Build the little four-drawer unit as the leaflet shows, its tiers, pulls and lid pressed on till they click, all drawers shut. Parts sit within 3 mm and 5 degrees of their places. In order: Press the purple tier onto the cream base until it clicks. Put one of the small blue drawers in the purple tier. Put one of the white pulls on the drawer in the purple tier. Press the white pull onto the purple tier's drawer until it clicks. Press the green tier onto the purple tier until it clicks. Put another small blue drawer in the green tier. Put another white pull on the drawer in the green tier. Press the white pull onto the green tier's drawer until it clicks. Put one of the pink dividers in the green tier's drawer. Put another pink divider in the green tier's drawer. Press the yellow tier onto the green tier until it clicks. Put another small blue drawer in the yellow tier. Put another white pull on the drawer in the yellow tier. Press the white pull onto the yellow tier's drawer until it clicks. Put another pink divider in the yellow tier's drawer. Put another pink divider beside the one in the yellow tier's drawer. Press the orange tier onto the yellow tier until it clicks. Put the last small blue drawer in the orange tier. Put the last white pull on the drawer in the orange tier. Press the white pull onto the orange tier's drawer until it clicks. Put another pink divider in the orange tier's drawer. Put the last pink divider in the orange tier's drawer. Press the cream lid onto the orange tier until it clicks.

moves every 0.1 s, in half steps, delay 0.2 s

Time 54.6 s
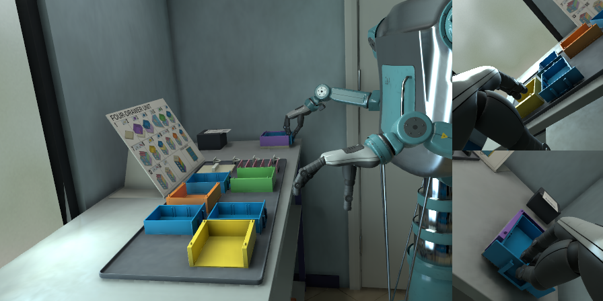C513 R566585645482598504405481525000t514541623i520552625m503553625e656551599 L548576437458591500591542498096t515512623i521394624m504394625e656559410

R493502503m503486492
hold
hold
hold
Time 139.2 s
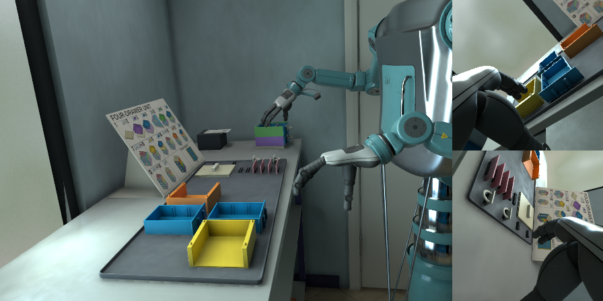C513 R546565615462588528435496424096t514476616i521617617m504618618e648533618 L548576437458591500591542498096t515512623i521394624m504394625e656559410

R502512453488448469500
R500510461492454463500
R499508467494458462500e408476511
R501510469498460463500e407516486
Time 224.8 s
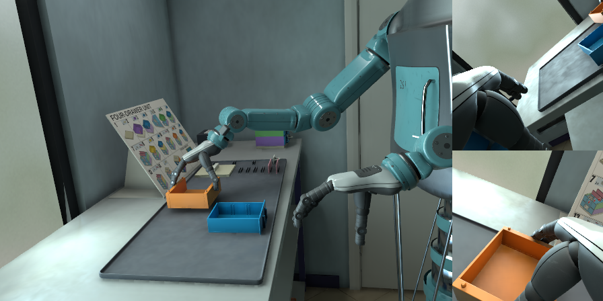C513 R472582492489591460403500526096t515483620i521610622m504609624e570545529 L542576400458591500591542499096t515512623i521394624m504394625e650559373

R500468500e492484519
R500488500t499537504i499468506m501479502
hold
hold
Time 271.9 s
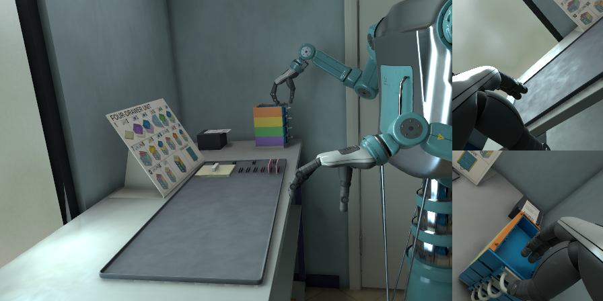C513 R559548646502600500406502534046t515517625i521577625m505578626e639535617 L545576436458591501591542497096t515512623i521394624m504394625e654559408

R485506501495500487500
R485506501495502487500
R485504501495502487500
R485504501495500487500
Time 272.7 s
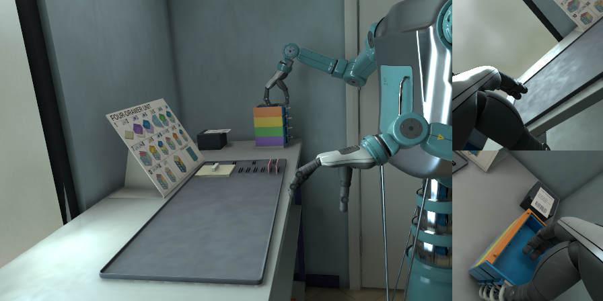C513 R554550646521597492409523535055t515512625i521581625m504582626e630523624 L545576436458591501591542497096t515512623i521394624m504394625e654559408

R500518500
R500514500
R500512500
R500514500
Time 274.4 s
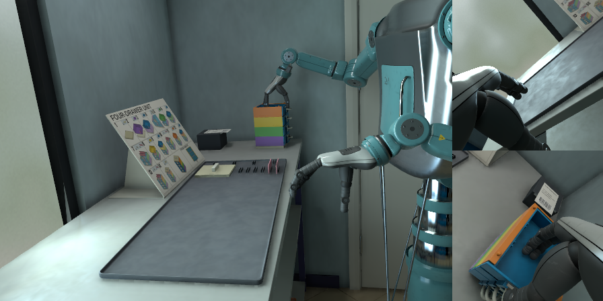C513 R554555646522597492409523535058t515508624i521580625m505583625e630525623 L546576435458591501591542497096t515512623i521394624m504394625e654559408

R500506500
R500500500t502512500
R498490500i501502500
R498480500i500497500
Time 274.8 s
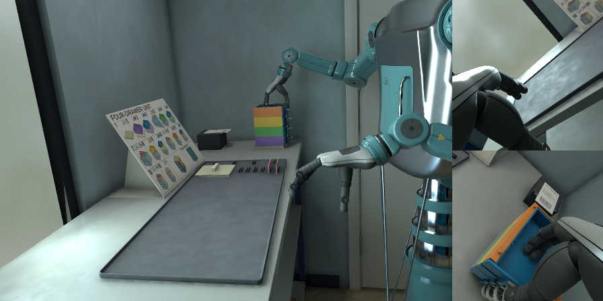C513 R554555646523597492409524535057t515511624i521585625m504582625e630525623 L546576436458591501591542497096t515512623i521394624m504394625e654559408

R495468493t500501500i500494500m500495500
R493456478502498502500t499496500i500489500m500489500
R487456454502498502500t499494500i500488500m500488500
R481462426501498504500i500488500m500488500
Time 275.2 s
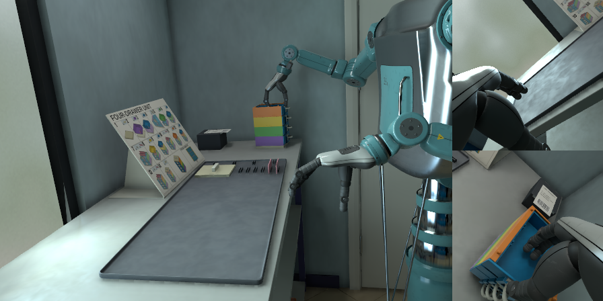C513 R554551645522597492409523535049t516519625i521584625m504581625e630523624 L545576436458591501591542497096t515512623i521394624m504394625e654559408

R477482407501496506500i500488500m500488500
R477510401503496507500i500488500m500489500
R475532400503496507500i500489500m500495500
R474544402500494508500i500494500m500496500
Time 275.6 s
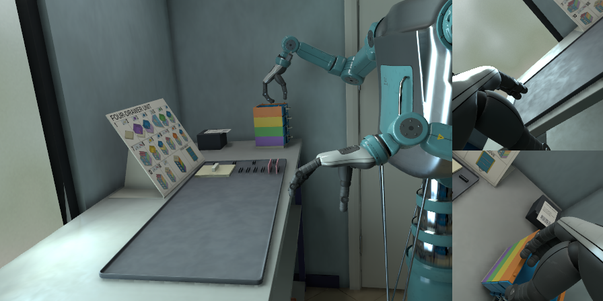C513 R550543631519598494408520533040t515513625i521570625m504567625e628522624 L545576436458591501591542497096t515512623i521394624m504394625e654559408

R475550407500494508500t500506499i500498499
R477554407500494508500t501521497i499491496m501493498
R475556409500494508500t500507500i500499500m500499500
R475558409500494508500t500507500
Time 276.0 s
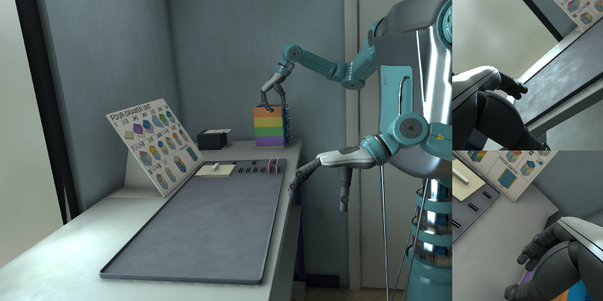C513 R545552611514599497406514530031t515514624i521560625m504560625e627527622 L545576436458591501591542497096t515512623i521394624m504394625e654559408

R477556409500496508500t499506501
R477554407502496509500t500506500i500499500m500499500
R477554407503494507500t502521494i499487495m501493497
R478552405501494506500t500502500i500501500m500501500
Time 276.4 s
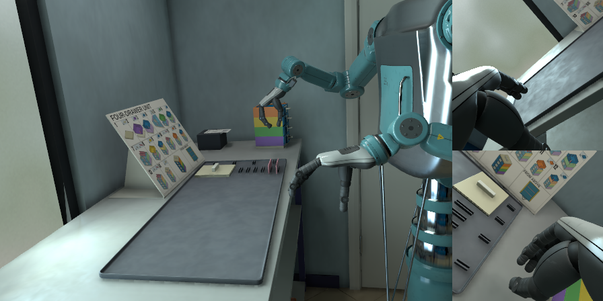C513 R539564591508600498404509527018t515526624i521558625m504558625e621536616 L545576436458591501591542497096t515512623i521394624m504394625e654559408

R477550407501496506500t500502501i500503501
R479548407501496506500t499496503
R481540416501496506500t501507498i500495498m500498499
R484530431501496506500t502522491i499485494m501492497
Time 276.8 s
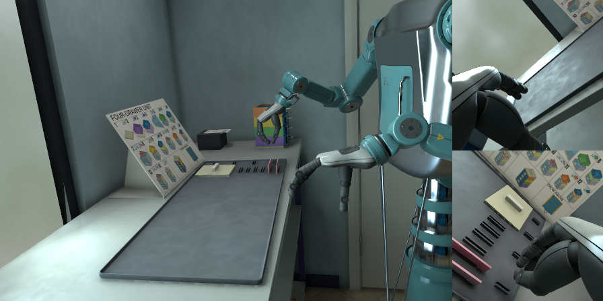C513 R534575571504600500403504523006t516535623i521556624m504557624e614547605 L545576436458591501591542497096t515512623i521394624m504394625e654559408

R491520457t500499500i500502500m500500501
R496510481
Ri500506502
Rm500502500
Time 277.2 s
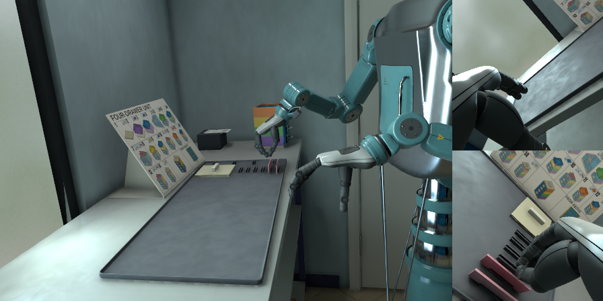C513 R531581556500600501402500521000t515543621i521553623m505554623e610554595 L545576436458591501591542497096t515512623i521394624m504394625e654559408

Rt500499501
R502508500
R502522500
R502530500
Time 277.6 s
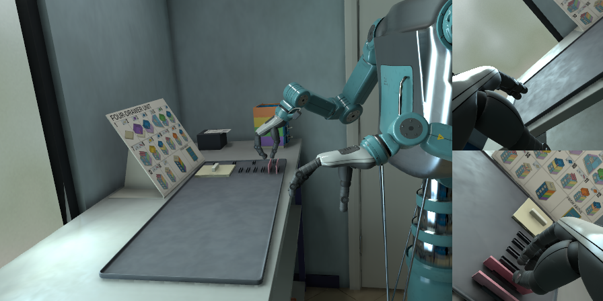C513 R531582556500600500402500521009t515535624i521559625m504558625e610554595 L545576436458591501591542497096t515512623i521394624m504394625e654559408

R500526500
R500520500
R500514500
R500508500
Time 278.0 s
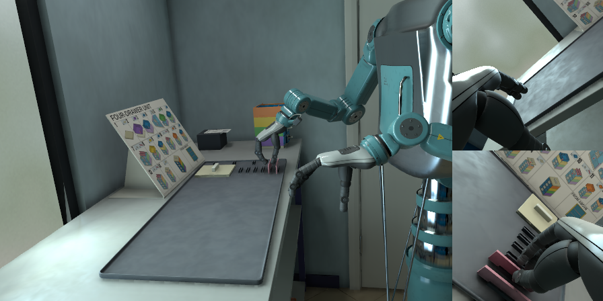C513 R531587556500600501402500521009t515535625i521559625m504558625e612555594 L545576436458591501591542497096t515512623i521394624m504394625e654559408

R500504500
hold
hold
Rt500506500i500496500m500496500
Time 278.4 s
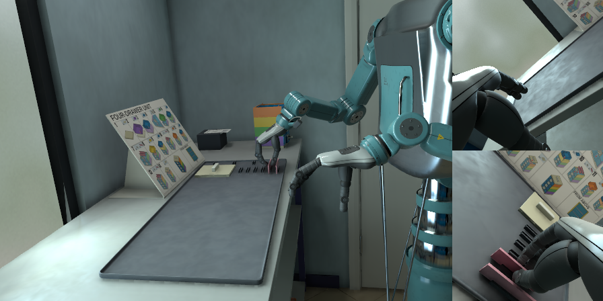C513 R531589556500600500402500521009t515535625i521559625m504558625e613555594 L545576436458591501591542497096t515512623i521394624m504394625e654559408

hold
Ri500495500m500495500
Rt500505500i500495500m500495500
R500494500t500501499m500501500
R500482500t500508498i500497499m500499499
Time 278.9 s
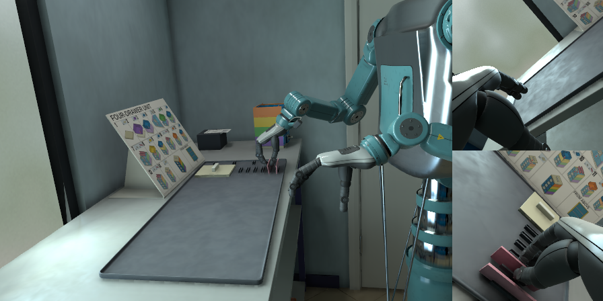C513 R531589556500600500402500521001t515539625i521555625m504555625e613555594 L545576436458591501591542497096t515512623i521394624m504394625e654559408

R500470500t501514495i500494497m500497498
R500462500t502519493i499492496m500495498
R500460500498500500500t502517493m500495497
R500458500i499490496m500494497
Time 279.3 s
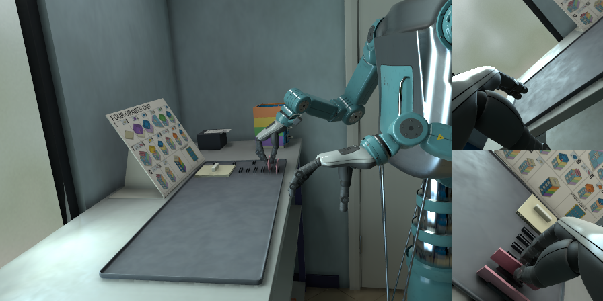C513 R531585556500600500402500521000t515540625i521554626m504555625e612555594 L545576436458591501591542497096t515512623i521394624m504394625e654559408

R500468500
R500484500i500489495
hold
hold
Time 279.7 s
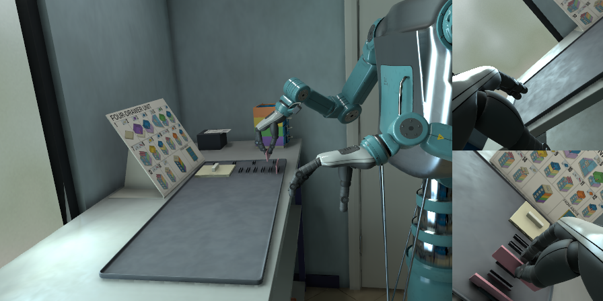C513 R531577556500600500402500521000t515542624i521554625m504554625e609553595 L545576436458591501591542497096t515512623i521394624m504394625e654559408

R505486524500502498500
R510470549e510476539
R515456573499504496500e517462555
R518450586499504494500e522456558
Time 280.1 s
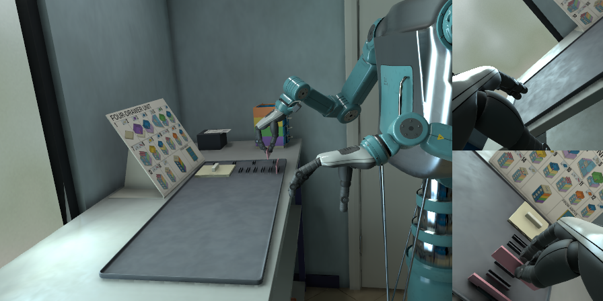C513 R532576557501600500402501522000t515541624i522554625m503554625e609553596 L545576436458591501591542497096t515512623i521394624m504394625e654559408

R519444592499504494500e524454557
R518444594499504494500
R516444594499506494500
R516444594499506494500
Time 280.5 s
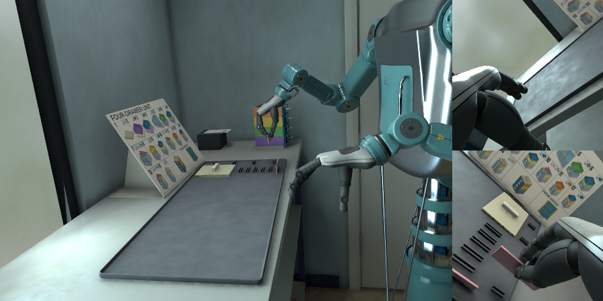C513 R535565575504600499403504524000t515541624i522554625m503554625e613544608 L545576436458591501591542497096t515512623i521394624m504394625e654559408

R516444594499504494500
R516442594499504496500
R516442594499504496500
R516444594499504496500
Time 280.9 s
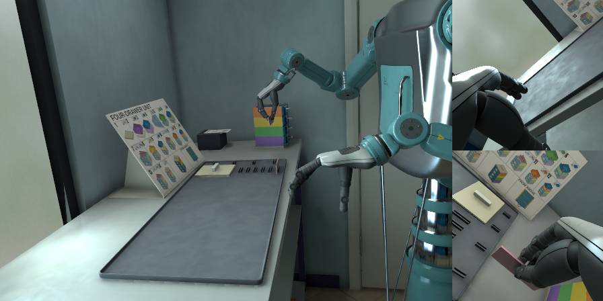C513 R539553595508600498404508527000t515541624i522554625m503554625e619533617 L545576436458591501591542497096t515512623i521394624m504394625e654559408

R516448596499504496500
R515456600499504494500
R516474604499504494500
R518494606499504494500
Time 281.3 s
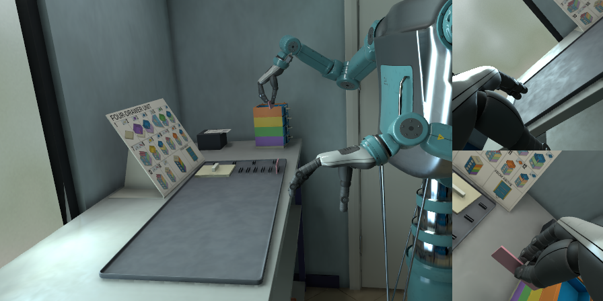C513 R543541615511599496405511530000t515541624i522554625m503554625e623525622 L545576436458591501591542497096t515512623i521394624m504394625e654559408

R521514603499506494500
R519524598501506494500
R517530580501504496500
R512526558500502498500
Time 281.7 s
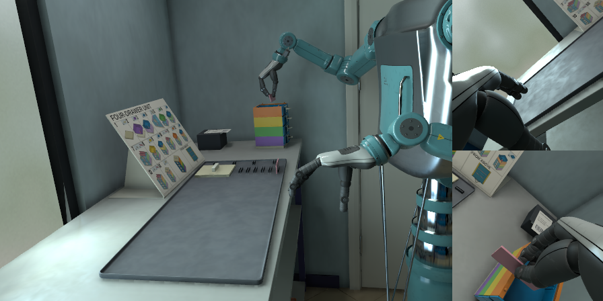C513 R546539637515599494407516533000t515541624i522554625m503554625e625521624 L545576436458591501591542497096t515512623i521394624m504394625e654559408

R506516530
R502506511
hold
hold
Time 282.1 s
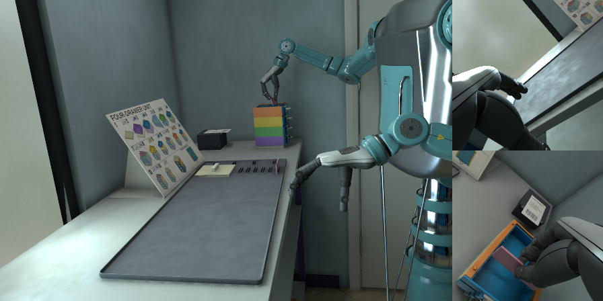C513 R549544650517598493408518534000t515541624i522554625m503554625e626521625 L545576436458591501591542497096t515512623i521394624m504394625e654559408

hold
hold
hold
R498500498
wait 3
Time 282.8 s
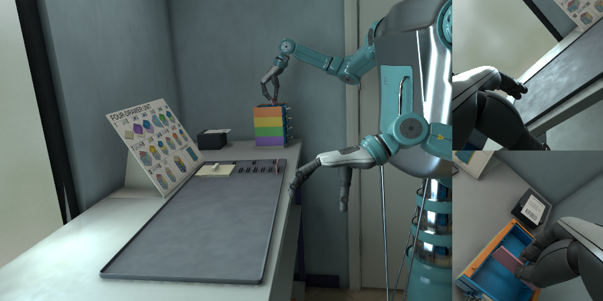C513 R549544650517598494408518534000t515541624i522554625m503554625e626521624 L545576436458591501591542497096t515512623i521394624m504394625e654559408

R500504502500502498500
R499508504501502496500
R499510504
R500510502
R500510500
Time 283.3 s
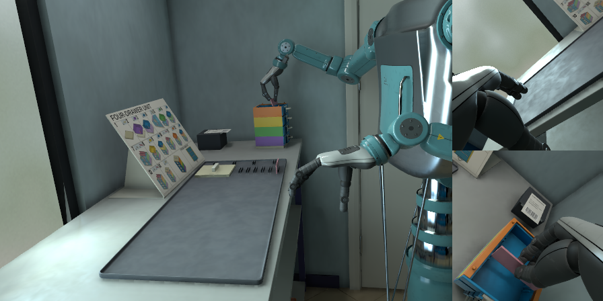C513 R549545650518598494408519535000t515541624i522554625m503554625e625521625 L545576436458591501591542497096t515512623i521394624m504394625e654559408

R500508500
R496506501
R494506501500500502500t502516494i498489495m501494497
R500504498503500513500
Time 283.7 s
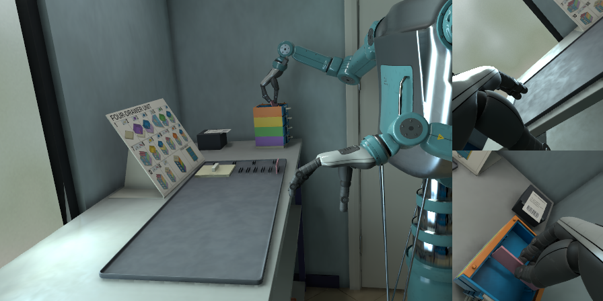C513 R549547650519598494408520535000t515541624i522554625m503554625e625521624 L545576436458591501591542497096t515512623i521394624m504394625e654559408

R507504495509500524500
R513506495514500532500
R515506497513500534500
R511508498509500523500
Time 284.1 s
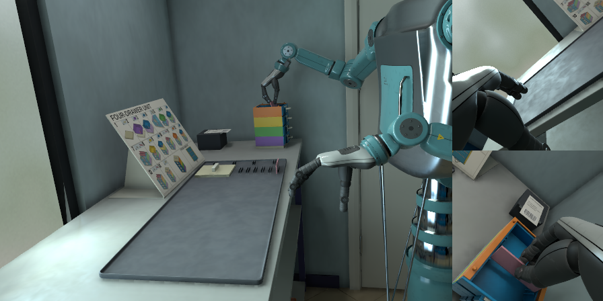C513 R549548650510599497407510536000t515541624i521554625m504554625e628527622 L545576436458591501591542497096t515512623i521394624m504394625e654559408

R506510499504500509500
R502506498502500502500
R500502500
hold
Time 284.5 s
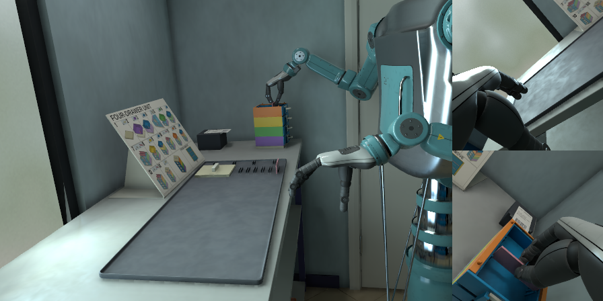C513 R551550650493600503407492536000t515541624i520554625m504554625e635537616 L545576436458591501591542497096t515512623i521394624m504394625e654559408

hold
R500510500
R500520500
R500522500
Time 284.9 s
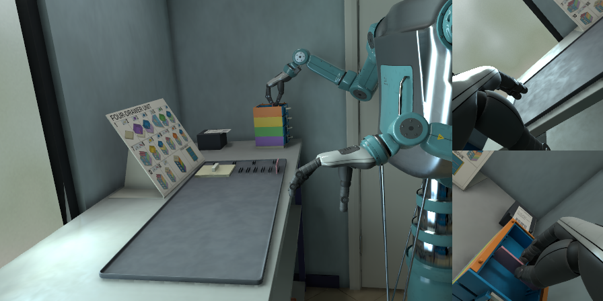C513 R551550650493600504407492536000t515541624i520554625m504554625e635537616 L545576436458591501591542497096t515512623i521394624m504394625e654559408

R498514500t501512496i500492497m500496498
R498506500t500504499i500497499m500498499
R500502500t500499500i500501500m500501500
Rt500499500i500502500m500502500
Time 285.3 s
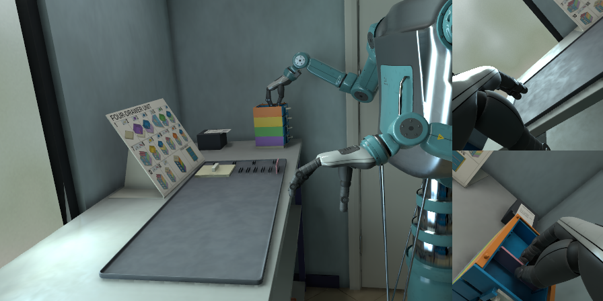C513 R550554650493600504407492536000t515541624i521554625m504554625e636538615 L545576436458591501591542497096t515512623i521394624m504394625e654559408

Rt500499500i500502500m500502500
Rt500498500i500502500m500503500
Ri500502500m500502500
Ri500501500m500501500
Rt500498500
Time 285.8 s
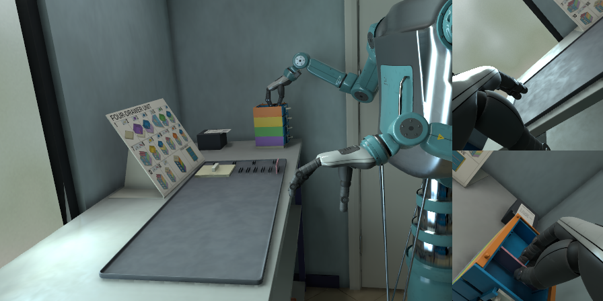C513 R551554650493600504407492536003t515538625i521556625m504557625e636539615 L545576436458591501591542497096t515512623i521394624m504394625e654559408

hold
R500496500i500501500
R500478498
R498458491t500499499m500501500
R495450468500498500500t500499500
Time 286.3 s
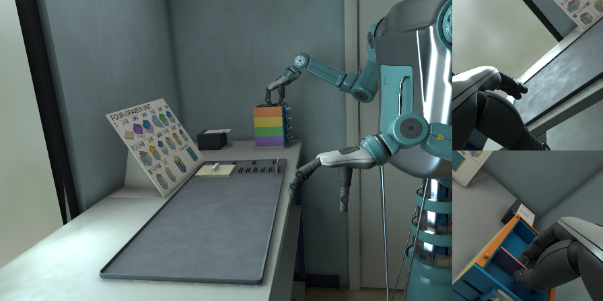C513 R551553650493600504407492536007t515536625i521558625m504558625e636538615 L545576436458591501591542497096t515512623i521394624m504394625e654559408

R490456443
R487468417498496498500
R484482402
R485504399498496498500
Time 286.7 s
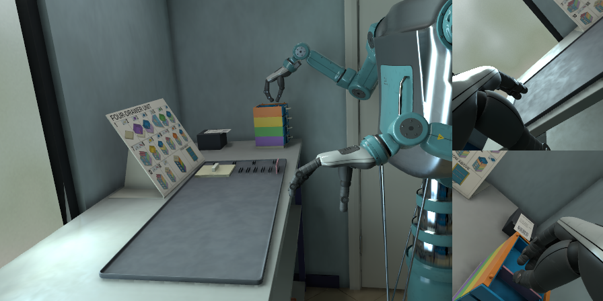C513 R549543641493600504407492535009t515535625i521558625m504559625e634536617 L545576436458591501591542497096t515512623i521394624m504394625e654559408

R485526399497494497500
R486544403497494497500
R488552407498496498500
R488554407498496498500
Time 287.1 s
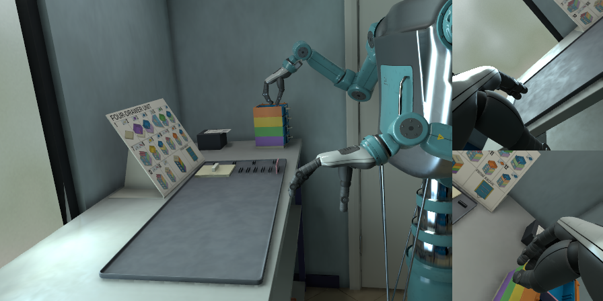C513 R546546619495600502405494532009t515535625i521558625m504559625e632537616 L545576436458591501591542497096t515512623i521394624m504394625e654559408

R488554407498496498500
R486554407498496500500
R486554407498496500500
R486552407498494498500
